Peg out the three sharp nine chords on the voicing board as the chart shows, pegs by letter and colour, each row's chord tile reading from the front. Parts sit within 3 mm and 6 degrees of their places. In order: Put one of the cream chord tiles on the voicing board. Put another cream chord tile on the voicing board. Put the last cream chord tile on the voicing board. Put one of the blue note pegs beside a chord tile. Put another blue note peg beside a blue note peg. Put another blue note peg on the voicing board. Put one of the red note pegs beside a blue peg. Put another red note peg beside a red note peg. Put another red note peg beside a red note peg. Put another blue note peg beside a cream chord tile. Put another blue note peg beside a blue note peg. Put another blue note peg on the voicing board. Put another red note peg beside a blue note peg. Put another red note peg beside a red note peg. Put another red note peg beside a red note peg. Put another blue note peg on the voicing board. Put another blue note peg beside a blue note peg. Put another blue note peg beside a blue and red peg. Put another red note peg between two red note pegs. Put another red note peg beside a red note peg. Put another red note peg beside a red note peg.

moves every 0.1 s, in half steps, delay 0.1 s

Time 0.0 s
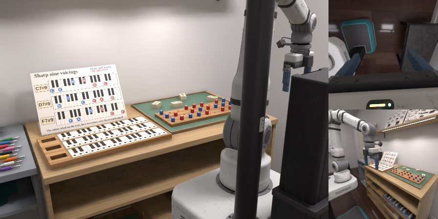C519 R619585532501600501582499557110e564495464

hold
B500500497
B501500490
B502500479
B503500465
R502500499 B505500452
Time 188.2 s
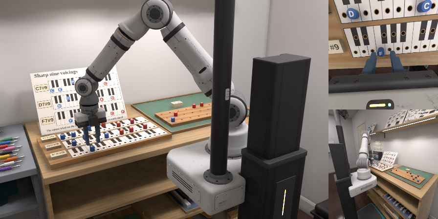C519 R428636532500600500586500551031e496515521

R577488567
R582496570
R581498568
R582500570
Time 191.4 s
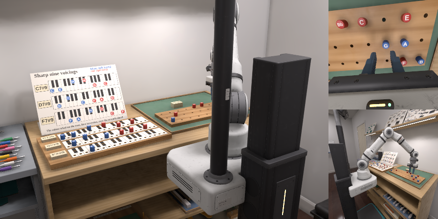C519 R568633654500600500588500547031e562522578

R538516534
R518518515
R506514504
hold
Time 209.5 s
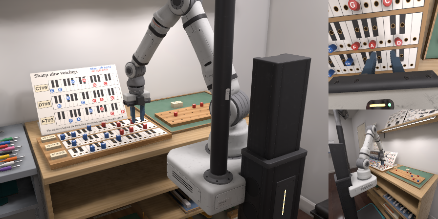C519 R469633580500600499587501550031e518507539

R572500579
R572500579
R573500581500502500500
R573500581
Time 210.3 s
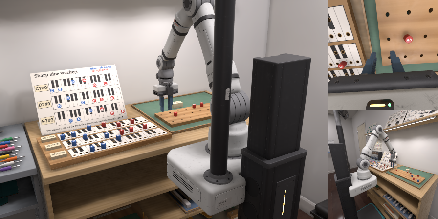C519 R501633615499600500588501548031e531509556

R550514555
R533516537
R519518519
R506514506
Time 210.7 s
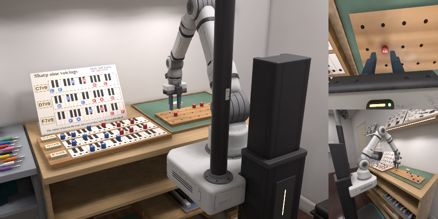C519 R510636626499600500588501548031e535512564

hold
R500502500
hold
hold
R500508500
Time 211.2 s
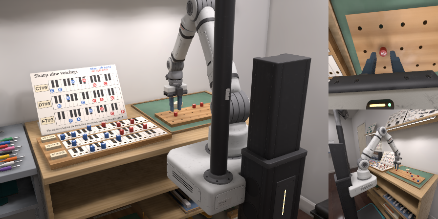C519 R511637627500600500588500548031e535513565

R499518498
R499524498
R500524500
R500520500
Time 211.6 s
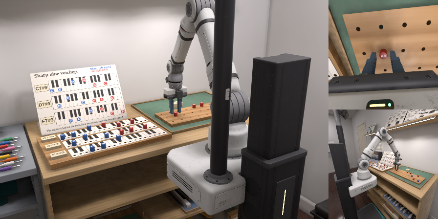C519 R511642626500600500588500548031e534515567

R500512500
R500506500
hold
hold
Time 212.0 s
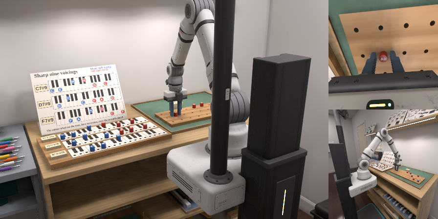C519 R511644626500600500588500548031e534516569

R500498500500500500469
hold
hold
R500500500
hold
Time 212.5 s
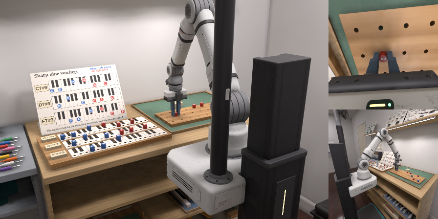C519 R511644626500600500588500548017e534516568

hold
hold
R500492500
R500484500
R500472500
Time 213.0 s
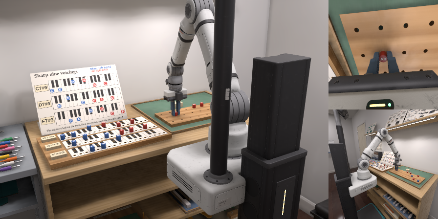C519 R511642626500600500588500548017e534516568

R499462498
R489454485
R475454468
R457464445
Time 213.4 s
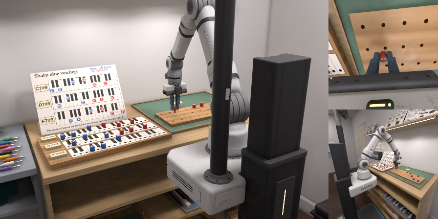C519 R509634624500600500588500547017e535512563

R445478428
R436488420499498498500
R435494418
R434498416498498501500
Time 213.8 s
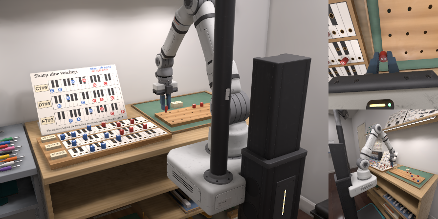C519 R497630609501600501588499548017e532507553

R434500416
R434500416498498501500
R435500418
R435502418501498502500
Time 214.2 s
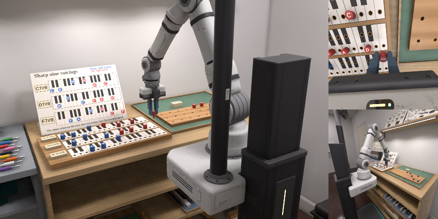C519 R482630590501600500587499549017e527505544

R435502418501498502500
R436508420498498501500
R442518426498498501500
R454530444
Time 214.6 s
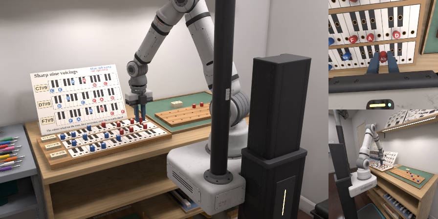C519 R467632571500600500586499551017e519505535

R470536461
R486532482
R496522493
R499510498
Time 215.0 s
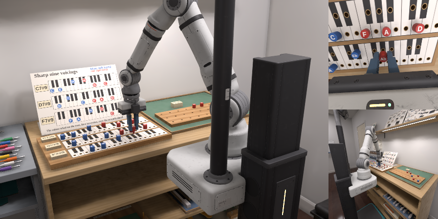C519 R463638565500600500586500551017e514507535

hold
hold
R499504503
R499508503
R501510502
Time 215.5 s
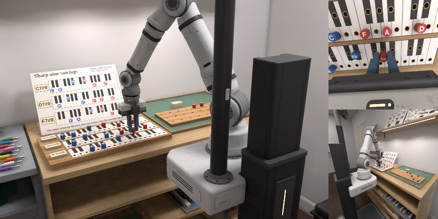C519 R463639565500600500586500551017e513508536

R502510499
R500512500
R500514500
R500514500
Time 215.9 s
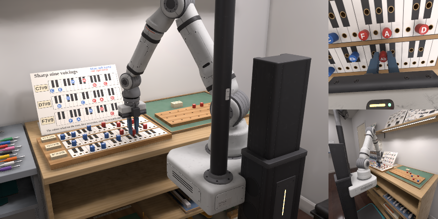C519 R463642565500600500586500551017e511509537

R500510500
R500506500
hold
hold
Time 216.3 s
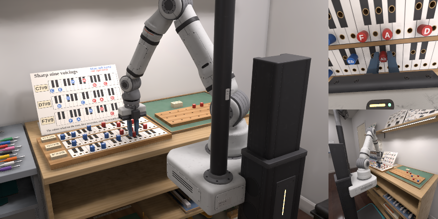C519 R463644565500600500586500551017e510510538

R500502500500500500510
hold
hold
R500500500
R500494500
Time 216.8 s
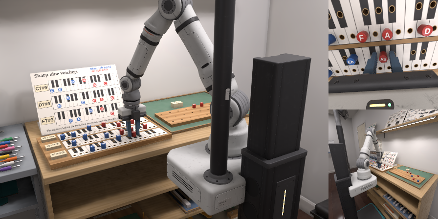C519 R463644565500600500586500551027e510510538

R500490500
R500482500
R500472500
R507464508500500500504
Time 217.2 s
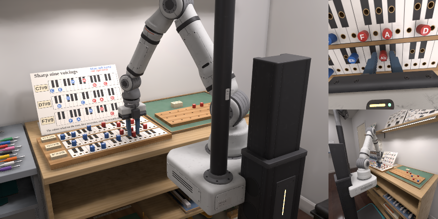C519 R463641565500600500586500551027e512508537

R520460521
R537466541
R554476562
R567488577
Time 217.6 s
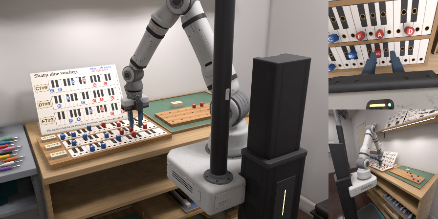C519 R469634572500600500586500551031e520505537

R571496580
R571500580500502500500
R571500582
R574500583
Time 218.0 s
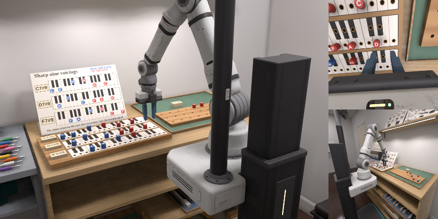C519 R484633590499600499587501550031e527505545

R573502581
R571502582
R571500582501502497500
R571500582
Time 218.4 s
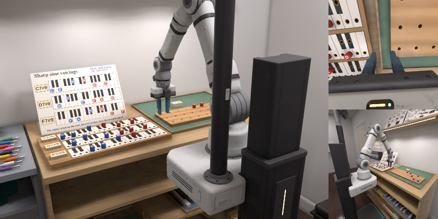C519 R500633608499600499587501550031e533507554

R571500582502502499500
R571502582
R571500582
R571500580
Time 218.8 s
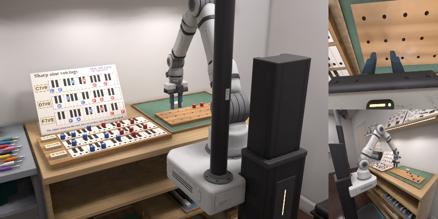C519 R513633624500600500587500549031e537510561

R571500580500502500500
R571500582
R571502582
R571502580
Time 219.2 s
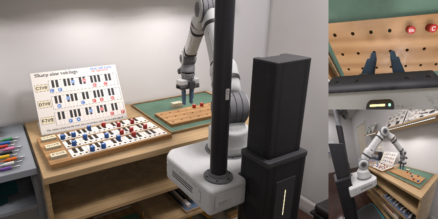C519 R530633644499600499588501548031e545518574

R568502579502502499500
R560506569
R550514555
R533518537
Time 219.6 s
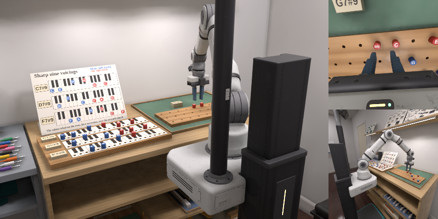C519 R544634660499600500588501547031e551526583

R517518520
R506514506
hold
hold
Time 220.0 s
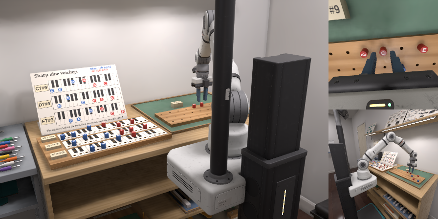C519 R548637664500600500588500547031e552529586

hold
R498508501
R498518501
R497524499
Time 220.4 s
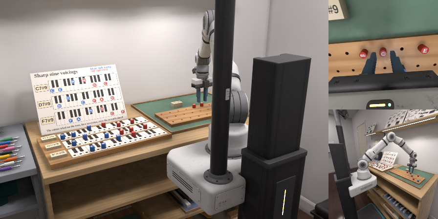C519 R548639664500600500588500547031e552530586

R499524498
R500520500
R500514500
hold
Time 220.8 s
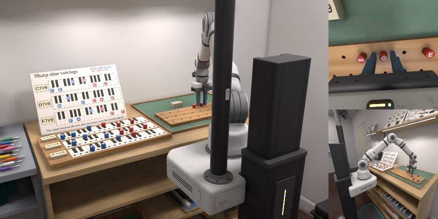C519 R547644664500600500588500547031e552531588

hold
R500500500500500500469
hold
hold
hold
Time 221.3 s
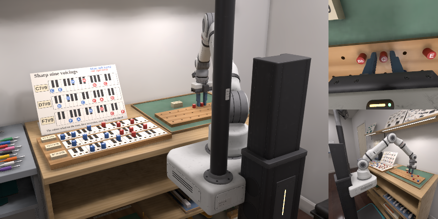C519 R547644664500600500588500547021e552532588

hold
hold
R500498500
R500492500
R500482500
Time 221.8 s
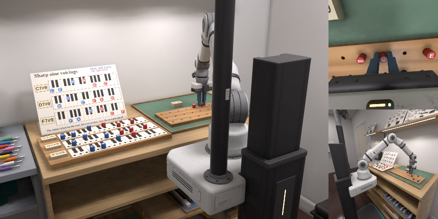C519 R547644664500600500588500547017e552531588

R502470499
R499462496
R491456484
R477456470
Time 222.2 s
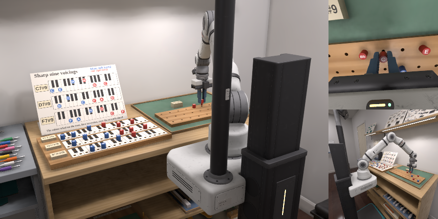C519 R547638663500600500588500547017e552529586

R463464445
R450476426
R443488416
R440496414498498501500
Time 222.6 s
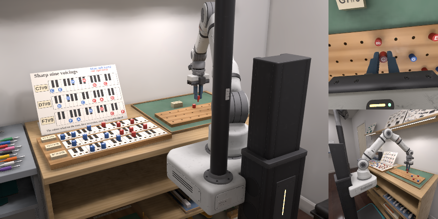C519 R540631652500600501588500547017e549519576

R443498416
R443498416
R442498414500498500500
R442500414
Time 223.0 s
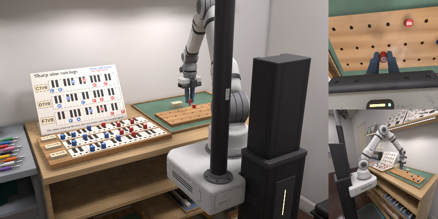C519 R526630631500600500588500548017e542510562

R443500416
R443498416
R443498416498498501500
R443500416
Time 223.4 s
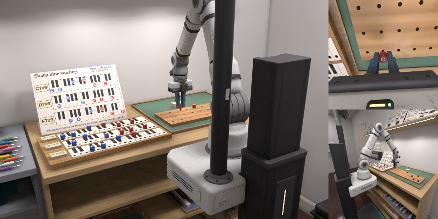C519 R513630613500600501587500549017e538505551

R443500416
R443498416500498500500
R443498416
R441500416
